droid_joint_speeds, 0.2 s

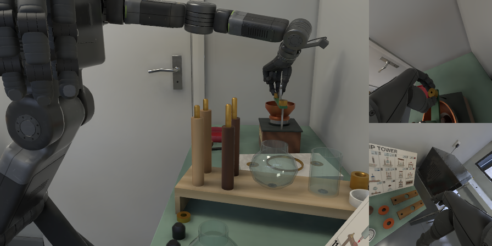R joints 117 102 -97 132 -120 105 -100, 288 -502 348, 0 0 -100, 50 -87 0, 96, tips 15 -12 123, 21 106 124, 4 106 125, -13 107 122, -28 104 102. L joints 84 16 -101 33 67 -103 126, 589 340 186, -4 4 -100, 35 -94 -5, 17, tips 13 -32 124, 24 -63 125, 6 -63 125, -10 -43 56, -22 -42 51. Torso joints 372. Base. Camera 440 -759 377, -15 95 -26, 99 15 -3

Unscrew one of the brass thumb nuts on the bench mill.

[0.00, 0.00, 0.00, 0.00, 0.00, 0.00, 0.00, 0.00, 0.000, 0.000, 0.000, 0.000, 0.000, 0.000, 0.000, 0.000, 0.000, 0.000, 0.000, 0.000, 0.000, 0.000, 0.000, -0.01, -0.08, 0.01, -0.18, 0.01, 0.00, -0.07, 0.81, -0.003, 0.012, 0.000, 0.000, -0.011, 0.000, 0.000, -0.011, 0.000, 0.000, 0.000, 0.000, 0.000, 0.000, 0.000, 0.000, 0.000, 0.000, 0.00]
